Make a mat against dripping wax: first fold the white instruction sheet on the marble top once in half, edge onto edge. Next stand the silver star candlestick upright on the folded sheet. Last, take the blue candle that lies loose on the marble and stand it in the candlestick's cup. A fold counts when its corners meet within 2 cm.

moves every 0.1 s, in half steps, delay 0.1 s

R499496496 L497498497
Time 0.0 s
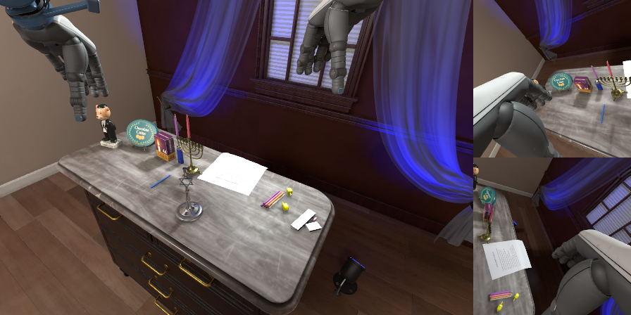C532 R549532394500600499480501598136t521485675i530648677m506649678r482650673l460647646e617482271 L414549392500600500520500402136t522515675i530351677m506351678r482350673l460353646e324523311

Li499500500m500502500
Li497500500m500528498r500515502l500503502
R497498497 Li494500500m500562479r500559491l503534510
Li493500499m502577446r502584458l509576494
Lm503555439r504571424l510586454
Lm502524457r503533438l506554435
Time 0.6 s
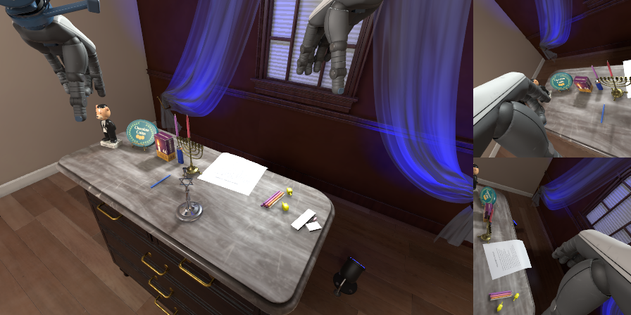C532 R549532394500600499480501598136t521485675i530648677m506649678r482650673l460647646e617481271 L414549392500600500520500402104t521516675i523354677m507427640r484427647l466413650e324523311

Lm501505483l503516451
Lm501502491l500499481
L500498497i500499500m501500493r500499494l500498491
L512506495501502499500t500497501i500502500m500500495
L530522495500504497500t500493501i500506500
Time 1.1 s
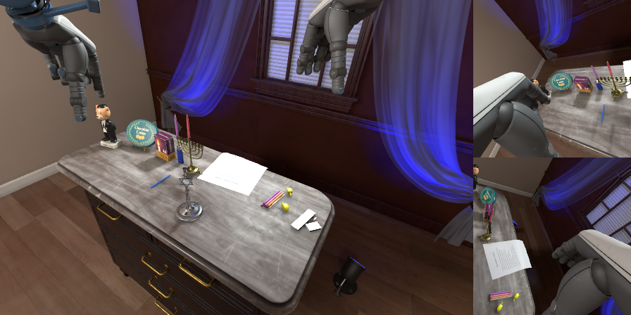C532 R549532394500600499480501598136t521485675i530648677m506649678r482650673l460647646e617481271 L415549392500600500520500402096t522515675i522357678m509438606r486443595l469445585e325523311

L550536493500504494500t500490501i500509500
L563546492502506493500t500489501i500509500
L573552491502508493500t499490500i499510500
L579560489502508493500t499490500i499510500e540536523
L586562488502508490500t500489500i500511500
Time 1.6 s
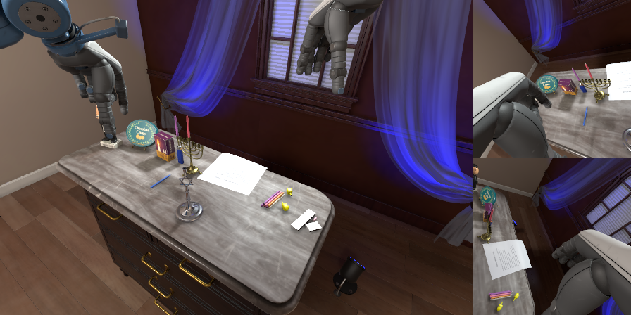C532 R549532394500600499480501598136t521485675i530648677m506649678r482650673l460647646e617482271 L433562390505600500514499401072t521499677i521373678m509438606r486443594l469445585e332531316

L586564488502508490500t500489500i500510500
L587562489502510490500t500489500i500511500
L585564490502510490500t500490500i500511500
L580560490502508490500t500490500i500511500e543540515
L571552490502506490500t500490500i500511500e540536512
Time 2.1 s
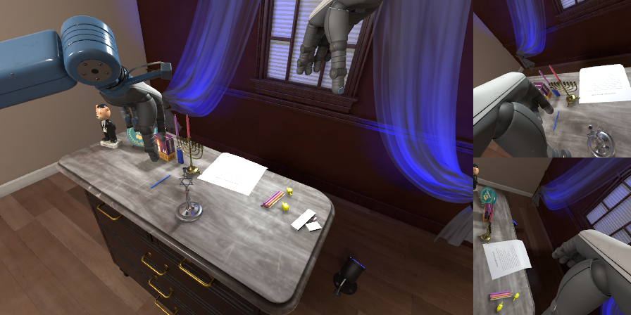C532 R549532394500600499480501598136t521485675i530648677m506649678r482650673l460647646e616482271 L456579389513599500506499400047t521482677i521390678m509438606r486443594l469445585e344543321

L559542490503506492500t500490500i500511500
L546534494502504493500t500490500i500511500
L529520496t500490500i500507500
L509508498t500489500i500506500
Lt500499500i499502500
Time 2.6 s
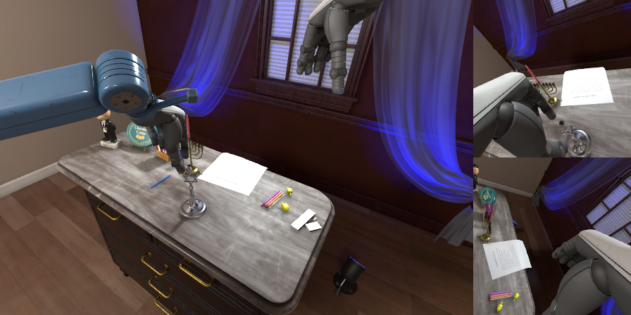C532 R549532394500600499480501598136t521485675i530648677m506649678r482650673l460647646e617481271 L467587388517599500503500400026t521468677i522403678m509438605r486443594l469445585e350548323

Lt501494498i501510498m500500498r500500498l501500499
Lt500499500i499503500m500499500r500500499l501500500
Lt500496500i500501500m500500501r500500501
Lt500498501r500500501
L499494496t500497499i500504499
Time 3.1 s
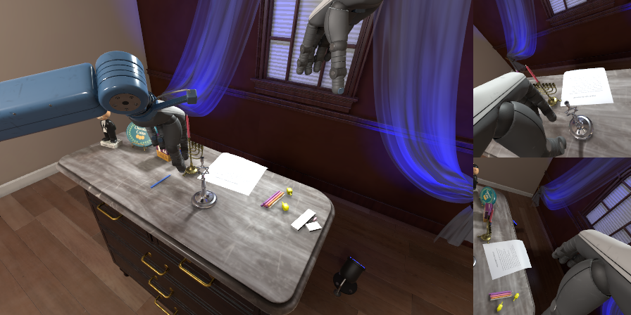C532 R549532394500600499480501598136t521485675i530648677m506649678r482650673l460647646e617481271 L467587388517598501503500400019t521463677i522407678m509438605r486443594l470445584e350549323

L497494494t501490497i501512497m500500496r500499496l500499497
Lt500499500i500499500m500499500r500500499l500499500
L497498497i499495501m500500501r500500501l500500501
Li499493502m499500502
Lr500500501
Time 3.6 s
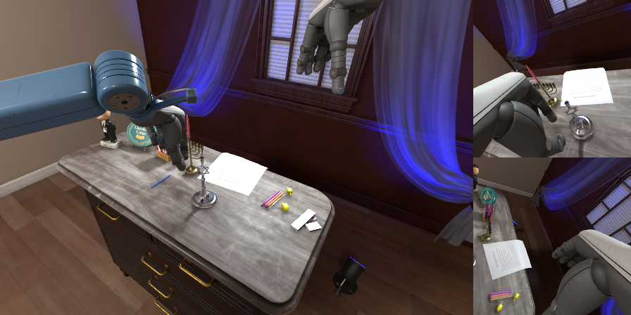C532 R549532394500600499480501598136t521485675i530648677m506649678r482650673l460647646e617481271 L467587387517598501503500400016t522460676i522408678m509438605r486443594l470445585e350548323

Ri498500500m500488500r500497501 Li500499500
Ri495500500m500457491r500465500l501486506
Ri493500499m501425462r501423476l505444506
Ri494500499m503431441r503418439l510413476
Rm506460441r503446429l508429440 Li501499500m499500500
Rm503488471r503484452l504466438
